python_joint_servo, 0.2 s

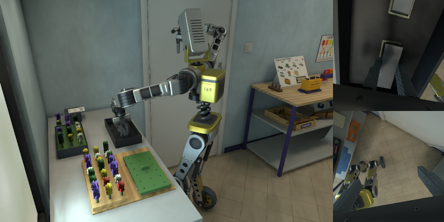R joints 10 128 18 104 -45 104 -157, 297 -358 475, 0 0 -100, 0 -100 0, 110. L joints 81 54 -107 96 89 -69 3, 413 269 49, -12 -5 -99, -63 -77 12, 30. Torso joints 457. Base. Camera -467 1410 839, 41 -81 -41, -89 -45 0
right.servo_j([0.170, 2.240, 0.312, 1.816, -0.782, 1.812, -2.746])
right.gripper.move(0.110)
left.servo_j([1.412, 0.937, -1.873, 1.674, 1.553, -1.206, 0.047])
left.gripper.move(0.030)
torso.move(0.457)
base.move(0.000, 0.000, 0.000)

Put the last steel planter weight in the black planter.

right.servo_j([0.171, 2.238, 0.311, 1.816, -0.783, 1.812, -2.747])
left.servo_j([1.392, 0.942, -1.877, 1.669, 1.547, -1.193, 0.039])
left.gripper.move(0.019)
